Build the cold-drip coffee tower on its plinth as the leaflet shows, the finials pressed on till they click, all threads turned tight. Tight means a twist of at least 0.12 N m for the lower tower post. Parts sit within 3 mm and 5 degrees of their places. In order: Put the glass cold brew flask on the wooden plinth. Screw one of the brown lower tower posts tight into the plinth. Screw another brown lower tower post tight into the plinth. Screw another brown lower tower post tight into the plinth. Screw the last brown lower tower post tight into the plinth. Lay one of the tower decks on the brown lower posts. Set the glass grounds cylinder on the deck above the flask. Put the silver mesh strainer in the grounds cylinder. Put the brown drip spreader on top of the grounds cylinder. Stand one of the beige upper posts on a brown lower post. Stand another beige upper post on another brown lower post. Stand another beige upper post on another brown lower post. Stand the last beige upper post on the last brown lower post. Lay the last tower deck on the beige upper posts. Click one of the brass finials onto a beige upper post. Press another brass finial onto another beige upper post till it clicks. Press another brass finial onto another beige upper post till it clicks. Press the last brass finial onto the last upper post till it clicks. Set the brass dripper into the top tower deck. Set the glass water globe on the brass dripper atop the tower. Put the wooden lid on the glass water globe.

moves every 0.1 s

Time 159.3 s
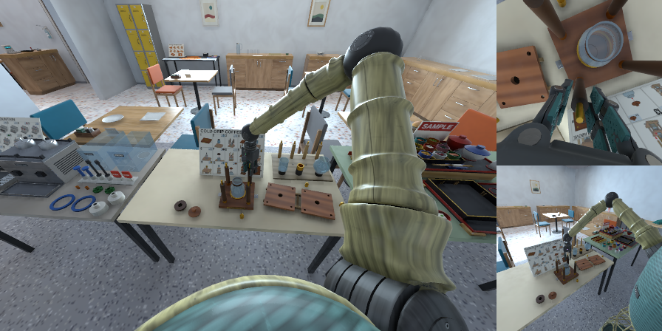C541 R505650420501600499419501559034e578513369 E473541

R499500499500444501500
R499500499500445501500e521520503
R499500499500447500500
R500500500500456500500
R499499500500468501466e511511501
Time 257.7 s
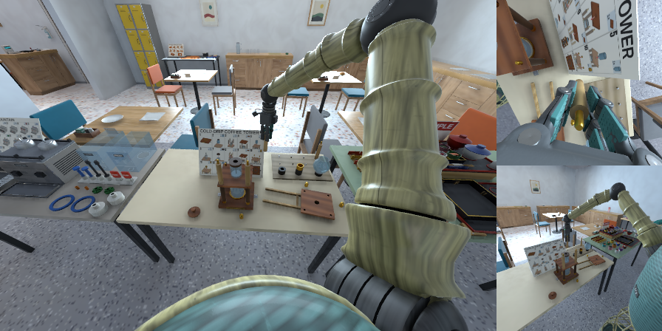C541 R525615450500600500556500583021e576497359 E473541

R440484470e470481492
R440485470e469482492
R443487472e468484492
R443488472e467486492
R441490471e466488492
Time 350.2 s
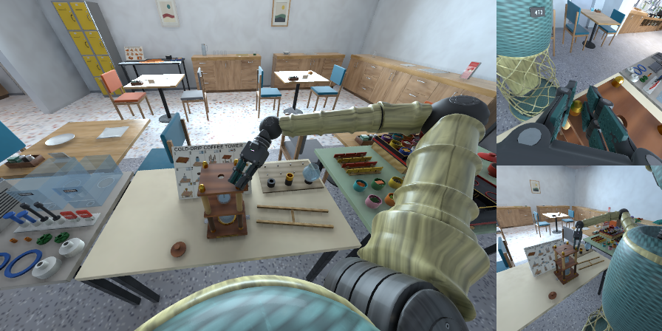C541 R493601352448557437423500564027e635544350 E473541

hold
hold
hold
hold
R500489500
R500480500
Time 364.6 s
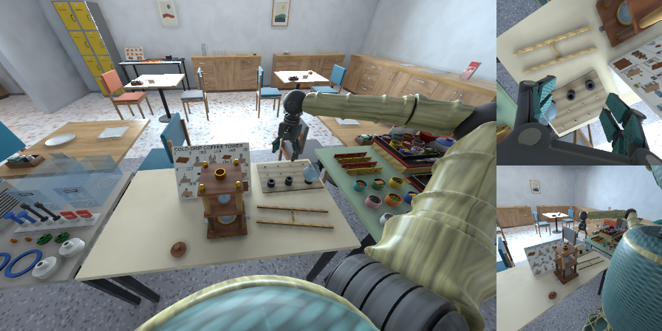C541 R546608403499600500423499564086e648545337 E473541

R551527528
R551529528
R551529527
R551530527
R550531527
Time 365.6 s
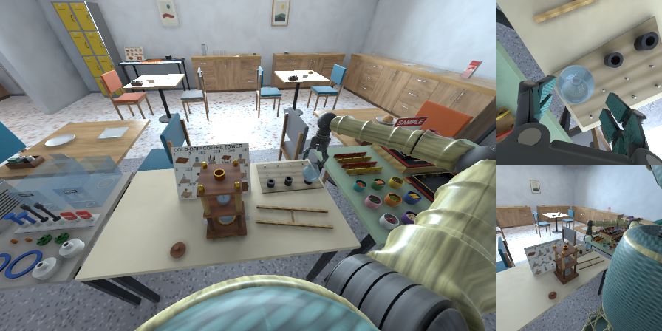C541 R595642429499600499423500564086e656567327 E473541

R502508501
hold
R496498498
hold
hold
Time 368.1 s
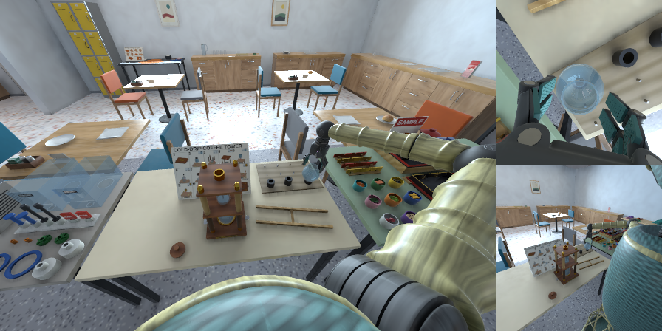C541 R597652429500600499423500564086e655566328 E473541

R499500499
R500500499
hold
R499499499
hold
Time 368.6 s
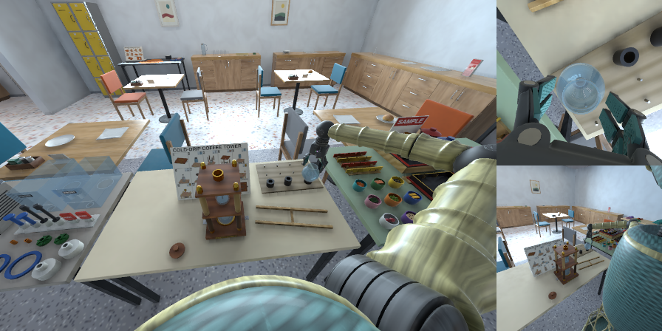C541 R596653428500600499423500564086e654566327 E473541

hold
R496499498
R494500497
R495500497
hold
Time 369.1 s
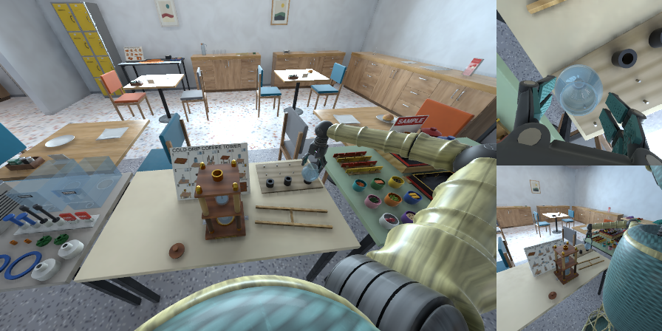C541 R594653428500600499423500564086e653566327 E473541

hold
hold
hold
hold
R500501499
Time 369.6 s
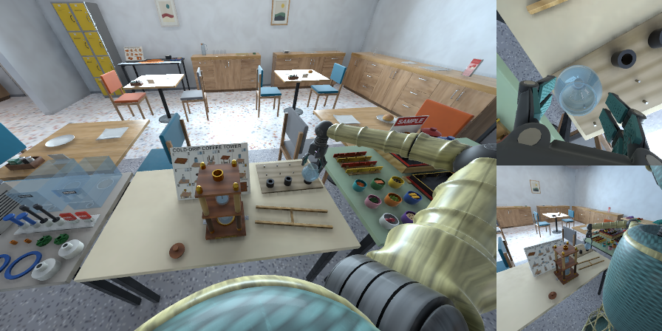C541 R594652428500600499423500564086e654566327 E473541

R501502499
hold
hold
hold
R499500500500500500464
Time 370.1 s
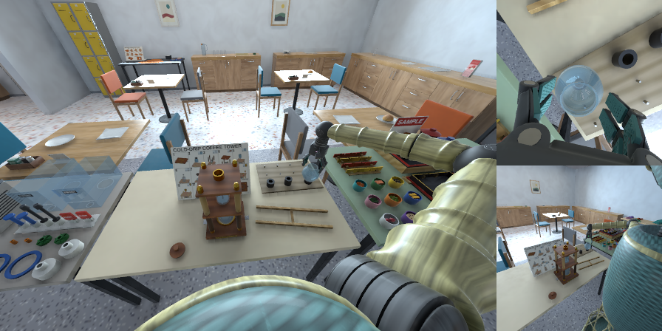C541 R596653428500600499423500564086e655566328 E473541

hold
hold
R500501499
hold
hold
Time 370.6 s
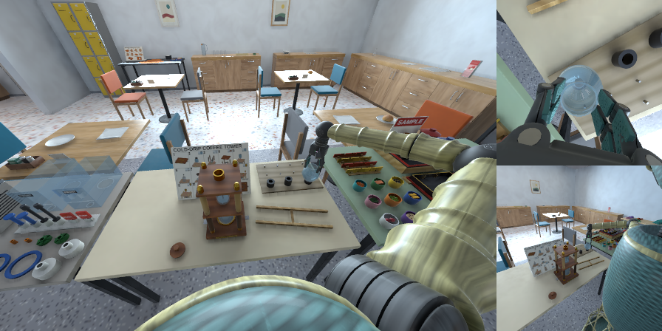C541 R596652428500600499423500564058e655566328 E473541

R500498499
R500491500
R499482500
R499474499
R499474499
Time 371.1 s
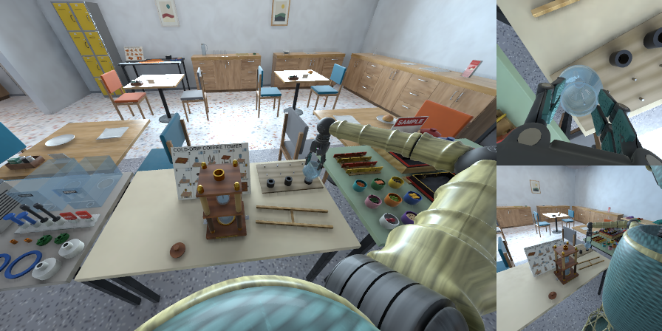C541 R596646428500600499423500564058e656567326 E473541

R498479499
R498486499
hold
hold
hold
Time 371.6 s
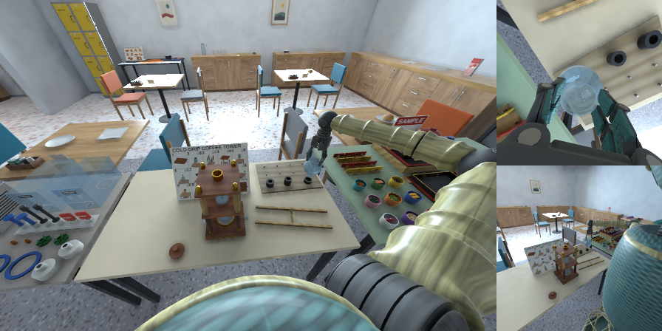C541 R594640427500600499423500564058e655568325 E473541

hold
R497498499
R496497498
R496497498
hold
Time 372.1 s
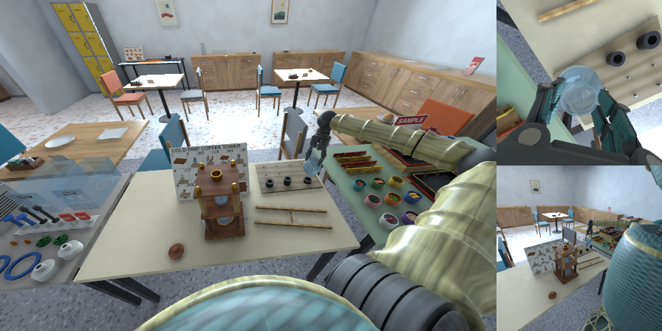C542 R593640427500600499423500564058e653567324 E473541

hold
hold
R495491497
R490481494
R479470489
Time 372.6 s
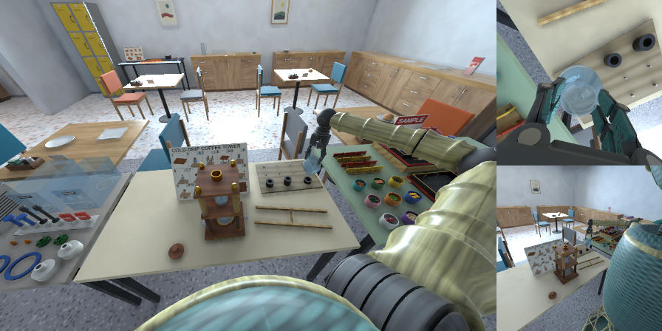C542 R591636426500600500423500564058e654567324 E473541

R468464483
R459459479
R454460476e495489506
R451460475e494487507
R451462474e493483507
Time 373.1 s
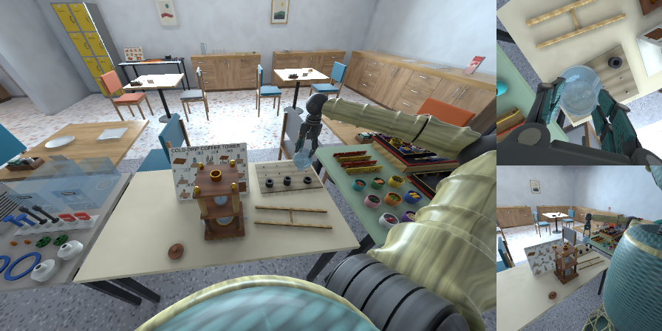C542 R570616415501600500423501564058e650558328 E473541

R451462475e491477507
R452464475
R452465475499500501500
R453466476
R453467476
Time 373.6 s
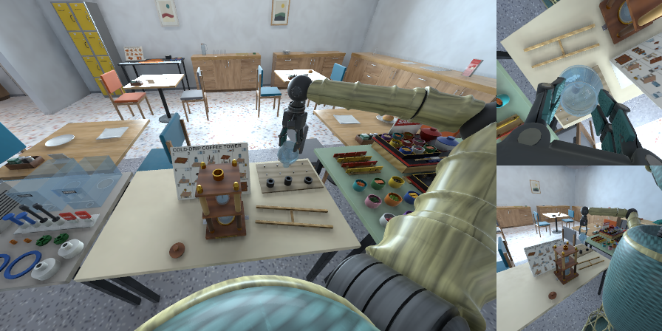C541 R547596403501600500423501564058e644539335 E473541

R455469477
R456469477e479470509
R457470478
R454471476
R449469473
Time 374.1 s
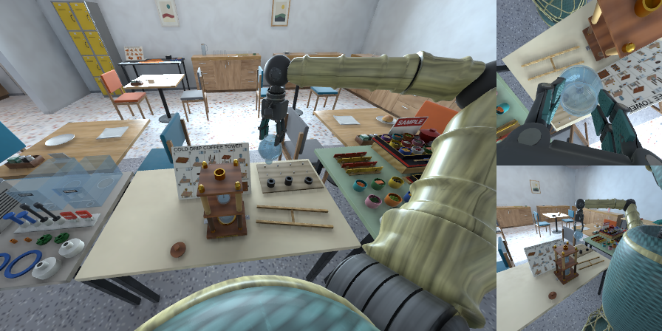C541 R523580391500600499423501564058e631519341 E473541

R446469471e464463508
R446470472e463466507
R446473473e461466506
R448476473e458466505
R449481473e457469504
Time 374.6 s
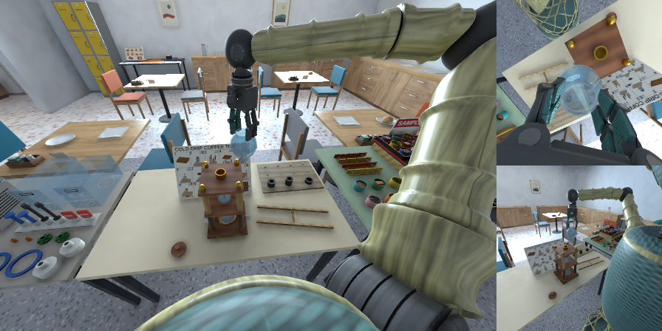C541 R496565377501600500423501564058e611499345 E473541

R449487473e457473504
R455497476
R466507483
R482515491
R492516496
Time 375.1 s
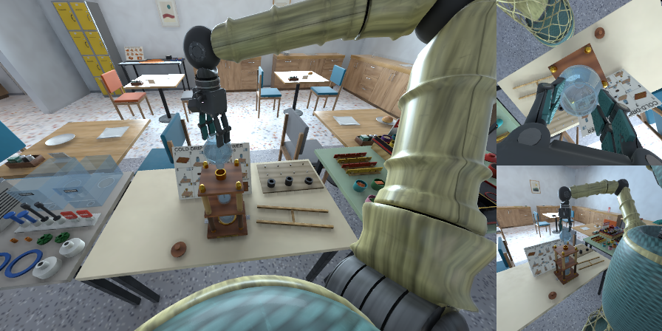C541 R477564367501600500423501564058e593490348 E473541

R497510498
hold
hold
hold
hold
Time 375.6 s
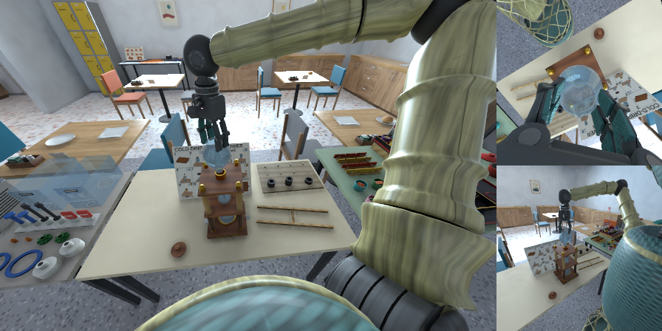C541 R475568366500600500423500564058e592490348 E473541

R500500500
R500500500
R502500501
R502500501
hold
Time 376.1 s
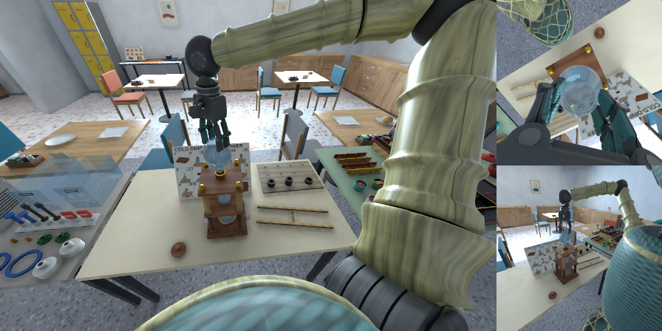C541 R476568367500600500423500564058e593490348 E473541

hold
hold
R500500499
R500502499
R500504499
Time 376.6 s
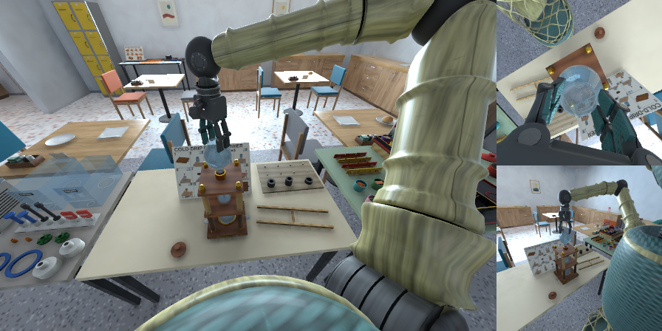C541 R476569367500600500423500564058e593490348 E473541

R500505499
R500505499
R500504499
R500504499
R499504499
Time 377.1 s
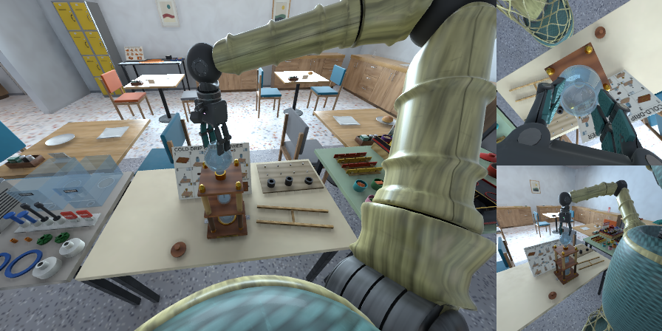C541 R476572366500600500423500564058e592491349 E473541

R499505499
R500505500e501505504
R500505500
R500504500
R500504499
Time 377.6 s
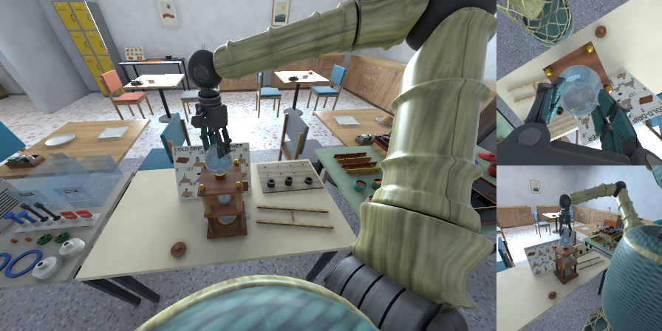C541 R476575366500600500423500564058e592493350 E473541

R500504499
R500505499
R500499500
hold
hold
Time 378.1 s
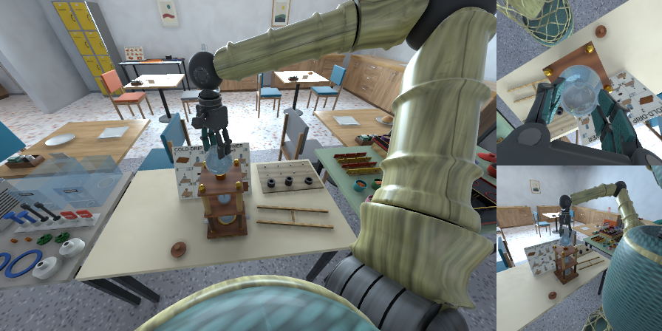C541 R476576366500600500423500564058e592493350 E473541

hold
hold
hold
R499499499
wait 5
R499498499
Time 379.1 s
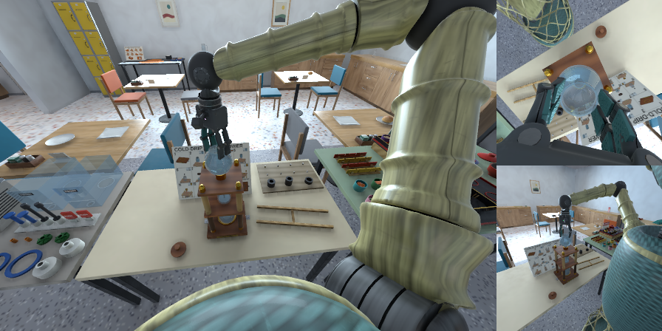C541 R476576366500600500423500564058e592492350 E473541

hold
hold
hold
R500500499500500500517
hold
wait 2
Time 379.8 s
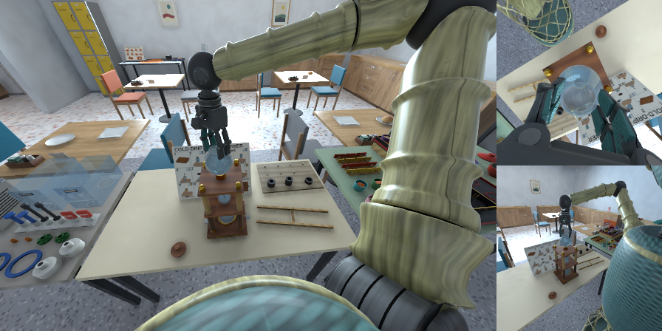C541 R476576366500600500423500564058e592492350 E473541

hold
hold
hold
hold
hold
hold
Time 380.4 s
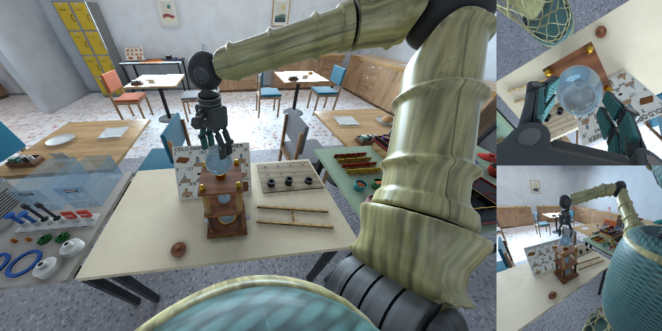C541 R476575366500600500423500564075e592492350 E473541

R499491500
R498481499
R492477493
R483479486
R470486477e473486498
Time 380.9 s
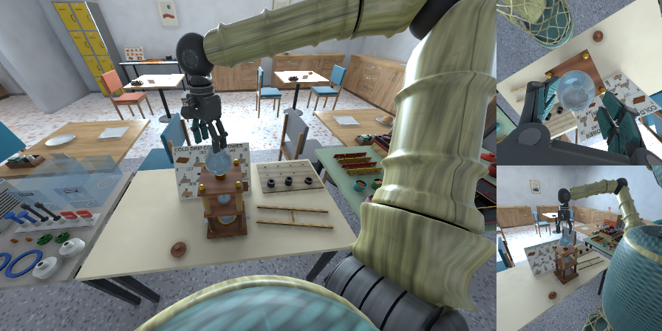C541 R472567363500600500423500564075e589488348 E473541

R458495469500500500475e461484500
R453508464e452484501
R452518463e448487502
R456528466499500501500
R460536469
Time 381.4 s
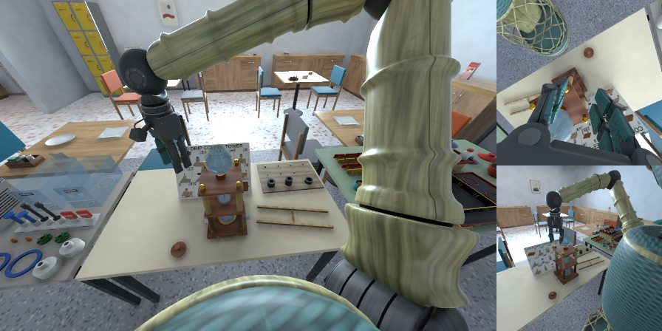C541 R447574344500600500423500564050e564481349 E473541

R465544472
R468549475e449505507
R473554479e451510509
R478557482e453513509
R483559485e455516508
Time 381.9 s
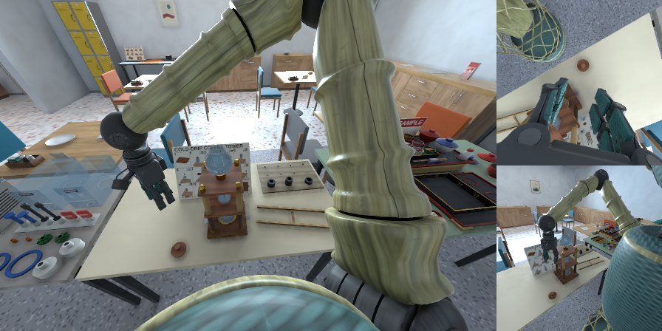C541 R432602333500600500423500564050e536483352 E473541

R486560488e456518508
R488561490e457520507
R491562492e457523507
R493563493e458525506
R495563495e458527505
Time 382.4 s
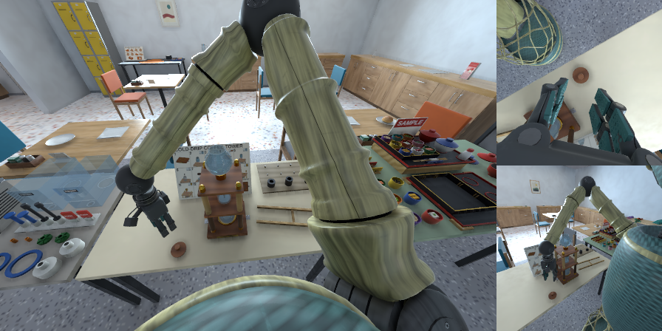C541 R426635328500600500423500564050e512495356 E473541

R496563496e459528504
R497561497e461529503
R499554498
R500546499
R501535500
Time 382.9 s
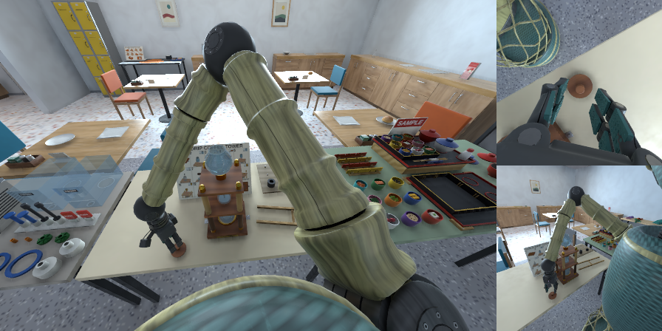C541 R425664328500600500423500564050e492510357 E473541

R501526499e486516501
R501514500e494510502
R501505500500500500500e498503501
Re499499499
hold
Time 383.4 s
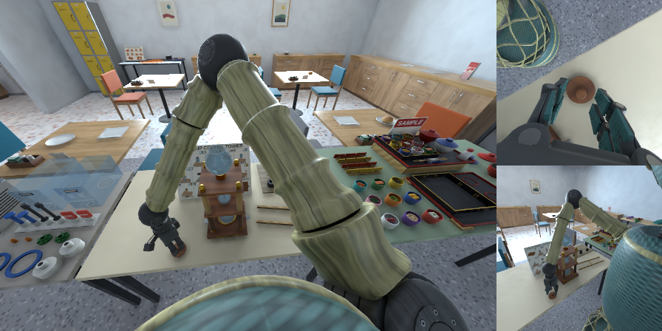C541 R425669328500600500423500564050e488514358 E473541

R499501500
R499507502
R499514504
R500518504
R500518503
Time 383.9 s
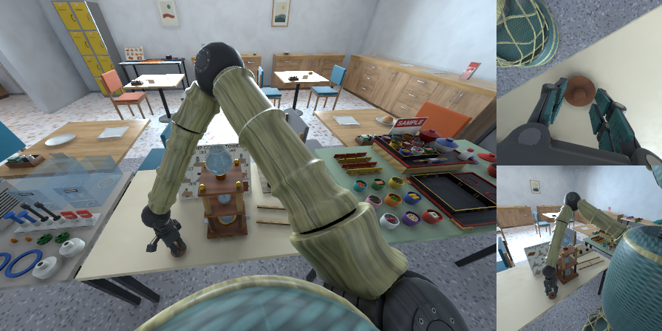C541 R425675329500600500423500564050e486517358 E473541

R500515501
R500511501
R500506500
hold
hold
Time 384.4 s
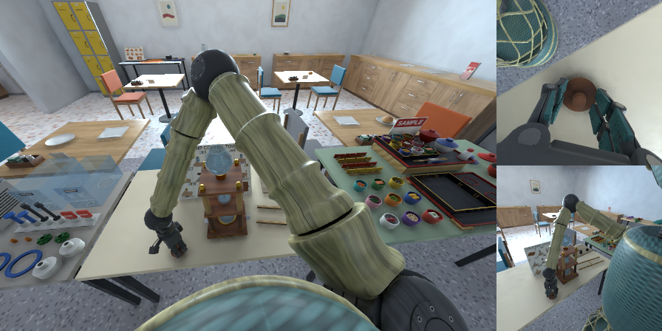C541 R424679329500600500423500564050e483521358 E473541

R500499500500500500460
R500500500500500500460
R500500500500500500460
R500500499500500500476
R500499500e502501502
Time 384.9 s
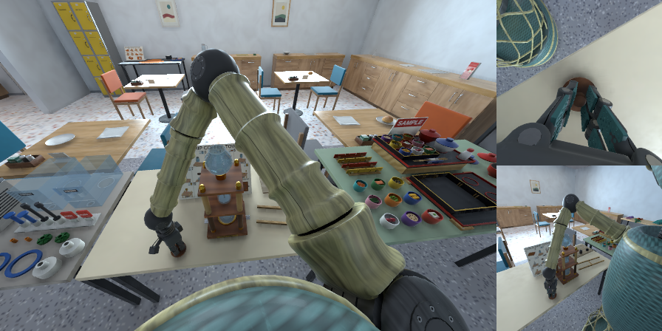C541 R424679329500600500423500564018e483521358 E473541

R500493500e505497502
R500487500e508492501
R500479500e511487500
R500474500e514483499
R500477500e513486500
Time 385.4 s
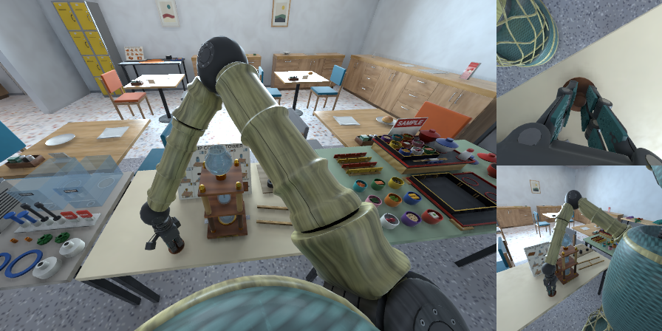C541 R424669329499600500423500564018e488515358 E473541

R500485499e510492501
R499492500e505496501
Re502499501
hold
R500500500
R500498500
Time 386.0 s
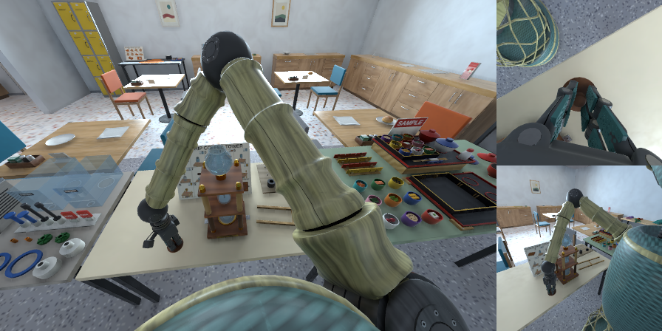C541 R424667329500600500423500564018e490513358 E473541

R500489500
R501477501
R502461502e526478500
R504447503e536472499
R507438505e544469499
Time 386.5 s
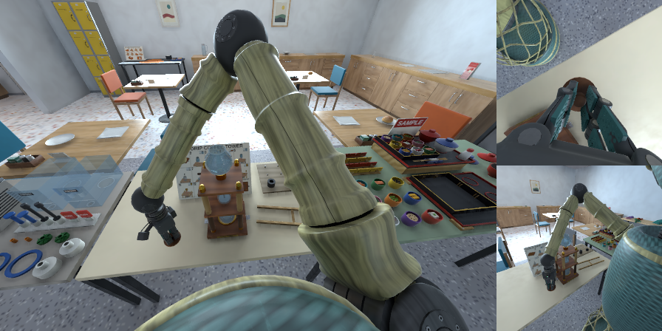C541 R425651330499600500423499564018e501503357 E473541

R509436507e548470499
R512436509e551472498
R515437512500500499500e552476497
R518438514e554478496
R520440515e554481495
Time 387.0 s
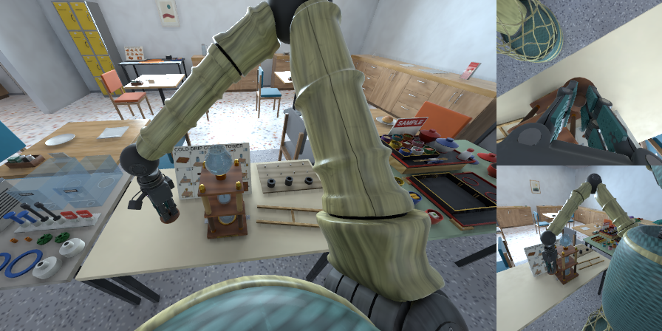C541 R433616335499600500423499564018e528488355 E473541

R523441517e554484494
R525442519e555487493
R528443521e554490492
R529445522e553492491
R531447524e552495490
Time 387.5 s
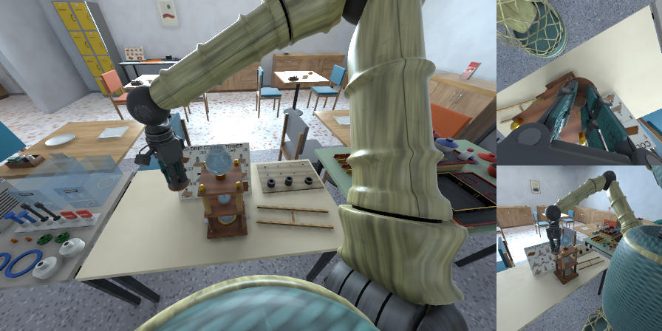C541 R447585345499600500423499564018e558482351 E473541

R533449525e550498490
R536451527e549501490
R538455529501500499500e547503490
R538463529e543506492
R535474527e536508494
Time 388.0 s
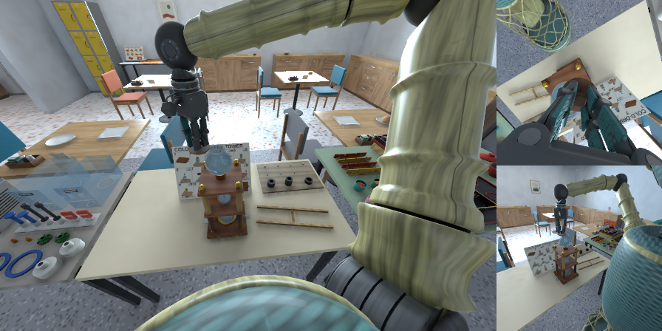C541 R466561359499600500423499564018e584483345 E473541

R528493521
R520509516
R511517509
R504518504
R501512501
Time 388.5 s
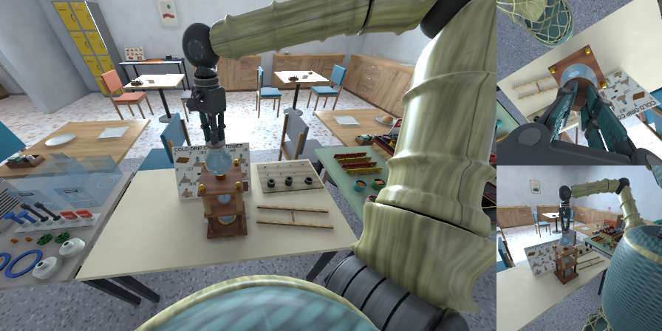C541 R476563366500600500423500564018e593488346 E473541

hold
hold
hold
hold
R500502499499500500500
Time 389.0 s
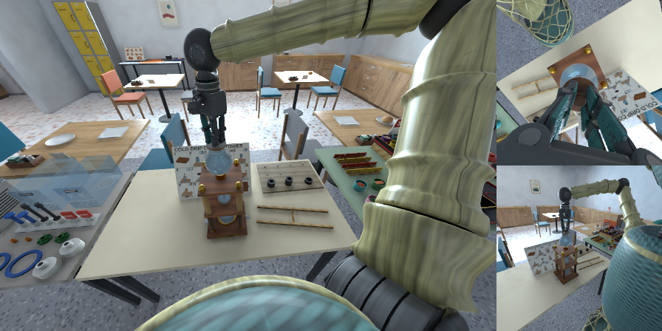C541 R476565366500600500423500564018e593488346 E473541

R500504499
R500506500499500500500
R500506500499500500500
R500506499
R500506499
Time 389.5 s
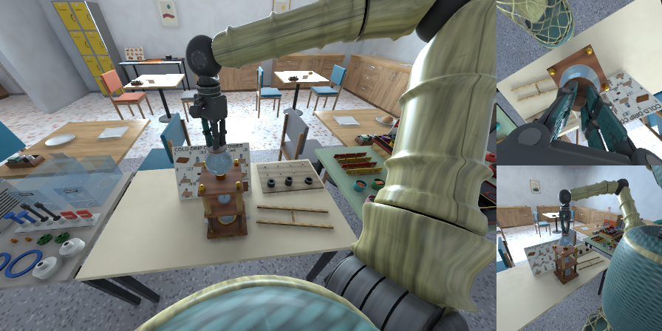C541 R476569366500600498423501564018e593489347 E473541

R499505500
R499505500
R500505500e501505504
R500500500e500500500
R500500500
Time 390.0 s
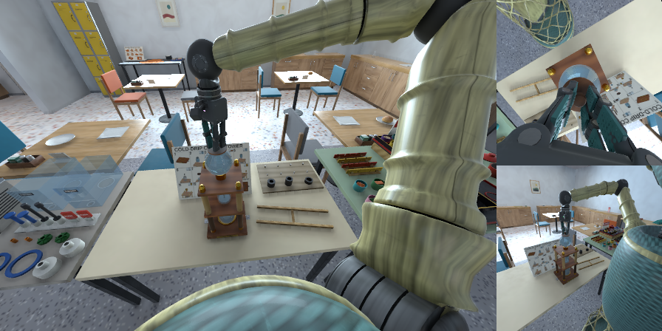C541 R476570366499600499423501564018e593490348 E473541

hold
hold
hold
hold
R500500500500500500518
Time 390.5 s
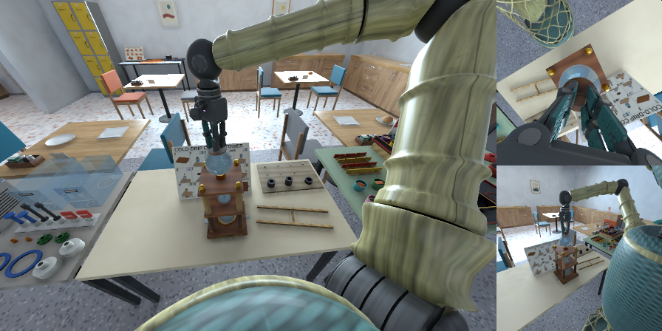C541 R476570366500600499423501564018e592489347 E473541

hold
hold
hold
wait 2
R499493499500500500524
R499484499
